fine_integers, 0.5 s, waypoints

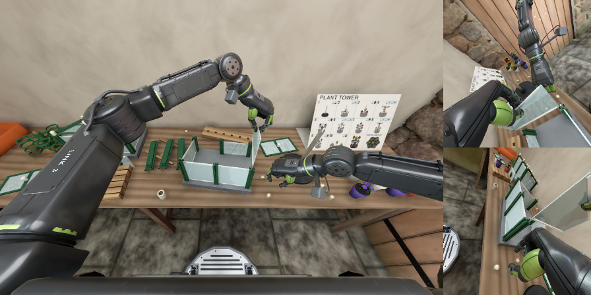R 370 -207 144, 0 1 -100, 54 84 1, 15, tips 15 25 124, 15 67 126, 6 44 74, -10 40 66, -21 39 59. L 490 -129 304, -1 -5 -100, 11 99 -5, 0, tips 15 -41 124, 24 -54 125, 7 -54 125, -10 -43 56, -22 -42 51. Base. Head 0 49. Camera 102 -3 651, 66 0 -75, 0 -100 0
37005,-20688,14413,-8858,-30104,-155,1493,1470,2545,12434,1530,6712,12551,628,4363,7417,-967,4048,6582,-2086,3940,5949,48957,-12875,30442,-1741,-31316,773,0,1511,-4148,12401,2392,-5392,12529,728,-5450,12493,-994,-4335,5567,-2177,-4191,5084,0,0,0,-6,8511

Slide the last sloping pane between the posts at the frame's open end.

36996,-20666,14425,-8857,-30101,-161,1483,1459,2615,12499,1505,6752,12555,622,4328,7398,-971,4048,6587,-2059,3942,5959,49011,-12881,29825,-1745,-31325,771,0,1784,-5960,11684,2166,-4476,12149,606,-4648,12090,-1007,-4362,5544,-2139,-4190,5086,3,11,-1,-4,8512
